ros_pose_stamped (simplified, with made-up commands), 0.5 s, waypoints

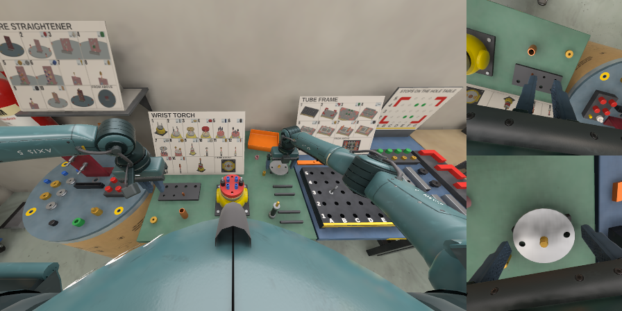R 575 -229 30, 0 0 -100, 1 -100 0, 110. L 346 237 222, 1 0 -100, -7 100 0, 24. Base. Head 0 49. Camera 108 0 645, 66 0 -75, 0 -100 0
right_pose: {position: {x: 0.5752, y: -0.2289, z: 0.0303}, orientation: {x: 1.000, y: 0.005, z: -0.001, w: 0.002}}
right_gripper: {position: 0.1096}
left_pose: {position: {x: 0.3463, y: 0.2367, z: 0.2222}, orientation: {x: -0.034, y: 0.999, z: 0.001, w: 0.003}}
left_gripper: {position: 0.0239}
base: {forward: 0.0000, left: 0.0000, turn_left: 0.000}
head: {pan: -0.001, tilt: 0.850}

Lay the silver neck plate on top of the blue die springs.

right_pose: {position: {x: 0.5754, y: -0.2282, z: 0.0273}, orientation: {x: 1.000, y: 0.005, z: 0.000, w: 0.002}}
right_gripper: {position: 0.0696}
left_pose: {position: {x: 0.3462, y: 0.2367, z: 0.2223}, orientation: {x: -0.034, y: 0.999, z: 0.001, w: 0.003}}
head: {pan: -0.002, tilt: 0.849}
